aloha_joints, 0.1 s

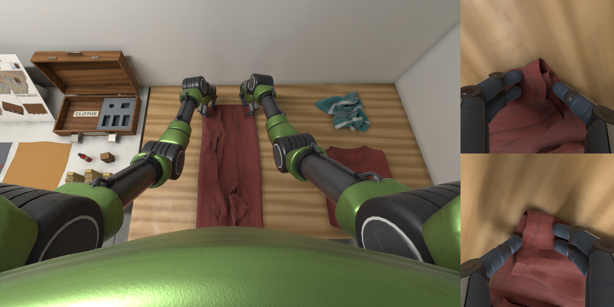R joints -11 32 47 18 -46 150, 681 -86 20, -5 -3 -100, -84 -53 5, 39, tips 0 -28 145, 12 28 146, -12 28 147. L joints -9 28 53 18 -48 149, 671 103 19, -4 3 -100, 85 -53 -5, 40, tips 0 29 145, 12 -28 146, -12 -28 147. Torso joints 706. Base. Head 0 68. Camera 91 0 886, 37 0 -93, 0 -100 0
[-0.162, 0.496, 0.922, 0.314, -0.831, 2.597, 0.31, 0.000, 0.029, 0.145, 0.012, -0.028, 0.146, -0.012, -0.028, 0.147, -0.186, 0.553, 0.829, 0.314, -0.795, 2.612, 0.31, 0.000, -0.028, 0.145, 0.012, 0.028, 0.146, -0.012, 0.028, 0.147, 0.706, 0.000, 0.000, 0.000, -0.002, 1.187]

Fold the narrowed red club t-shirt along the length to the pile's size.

[-0.163, 0.501, 0.909, 0.316, -0.826, 2.595, 0.31, 0.000, 0.029, 0.146, 0.012, -0.029, 0.146, -0.012, -0.028, 0.147, -0.187, 0.558, 0.814, 0.316, -0.789, 2.608, 0.32, 0.000, -0.029, 0.146, 0.012, 0.028, 0.146, -0.012, 0.028, 0.147, 0.706, 0.000, 0.000, 0.000, -0.002, 1.184]
